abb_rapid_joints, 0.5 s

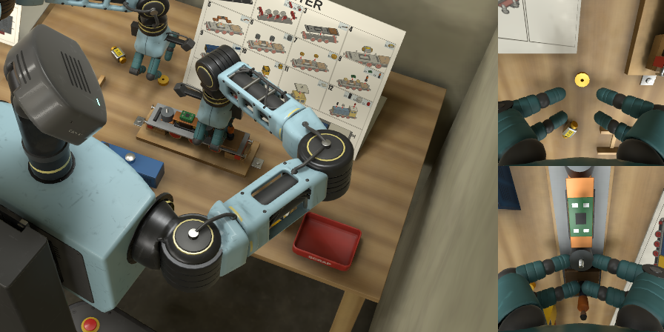R joints 87 25 -99 97 86 -80 63, 450 -48 53, 0 0 -100, 98 17 0, 20, tips 19 -18 108, 19 19 108, -19 8 104, -19 -9 104. L joints 95 32 -111 82 -83 72 -122, 535 163 42, 0 0 -100, -98 -18 0, 35, tips 18 26 110, 19 -26 110, -19 -26 110, -19 26 110. Torso joints 677. Base. Camera -388 -540 1459, 48 24 -84, 52 -85 6
T_ROB_R: MoveAbsJ [87.2,25.0,-99.1,97.1,85.9,-79.8,62.7], vmax, fine, tool0;
T_ROB_R: g_MoveTo 20.2;
T_ROB_R: Set_thumb [18.6,-17.8,108.3];
T_ROB_R: Set_index [18.6,18.5,108.4];
T_ROB_R: Set_middle [-18.6,8.3,103.7];
T_ROB_R: Set_ring [-18.6,-8.7,103.7];
T_ROB_L: MoveAbsJ [94.7,32.1,-111.4,81.8,-83.2,71.8,-121.9], vmax, fine, tool0;
T_ROB_L: g_MoveTo 35.2;
T_ROB_L: Set_thumb [18.2,25.7,109.9];
T_ROB_L: Set_index [18.6,-25.8,110.1];
T_ROB_L: Set_middle [-18.6,-25.8,110.4];
T_ROB_L: Set_ring [-18.6,25.6,110.4];
Set_torso [676.9];
Set_base [0.0,0.0,0.0];

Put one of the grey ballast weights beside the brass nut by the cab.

T_ROB_R: MoveAbsJ [90.5,26.7,-96.0,100.3,89.0,-83.9,63.6], vmax, fine, tool0;
T_ROB_R: g_MoveTo 6.8;
T_ROB_R: Set_thumb [18.6,-12.3,105.6];
T_ROB_R: Set_index [18.6,10.6,104.3];
T_ROB_R: Set_middle [-18.6,10.9,105.8];
T_ROB_R: Set_ring [-18.6,-11.3,105.8];
T_ROB_L: MoveAbsJ [97.3,33.1,-110.9,88.0,-83.2,73.3,-117.0], vmax, fine, tool0;
T_ROB_L: Set_thumb [18.9,26.8,110.1];
T_ROB_L: Set_index [18.6,-26.1,110.0];
T_ROB_L: Set_middle [-18.6,-26.1,110.5];
T_ROB_L: Set_ring [-18.6,26.0,110.7];
Set_base [-0.1,0.0,0.0];
